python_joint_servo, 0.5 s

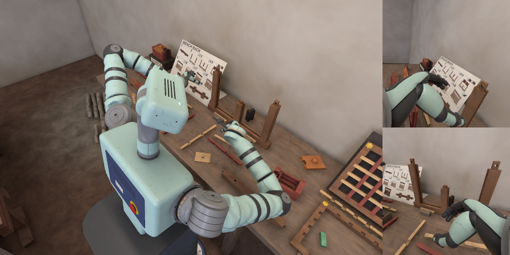R joints 63 34 -52 113 55 -78 121, 499 60 191, 0 67 -74, 100 -1 0, 38, tips 13 14 104, 20 65 105, 5 64 105. L joints 124 88 -125 129 52 -85 -152, 561 336 303, 84 -23 -50, -26 -96 0, 70, tips 13 2 104, 20 -80 105, 6 -80 105. Torso joints 214. Base. Camera -134 -418 1001, 45 52 -72, 75 -66 0
right.servo_j([1.105, 0.587, -0.906, 1.980, 0.953, -1.359, 2.105])
right.gripper.move(0.038)
right.move_thumb(0.013, 0.014, 0.104)
right.move_index(0.020, 0.065, 0.105)
right.move_middle(0.005, 0.064, 0.105)
left.servo_j([2.166, 1.535, -2.176, 2.244, 0.901, -1.476, -2.653])
left.gripper.move(0.070)
left.move_thumb(0.013, 0.002, 0.104)
left.move_index(0.020, -0.080, 0.105)
left.move_middle(0.006, -0.080, 0.105)
torso.move(0.214)
base.move(0.000, 0.000, 0.000)

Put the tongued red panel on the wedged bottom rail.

right.servo_j([1.105, 0.587, -0.906, 1.981, 0.953, -1.360, 2.106])
right.gripper.move(0.037)
right.move_middle(0.005, 0.065, 0.105)
left.servo_j([2.166, 1.538, -2.176, 2.246, 0.899, -1.475, -2.654])
left.move_middle(0.006, -0.081, 0.105)
base.move(0.008, 0.125, 0.001)
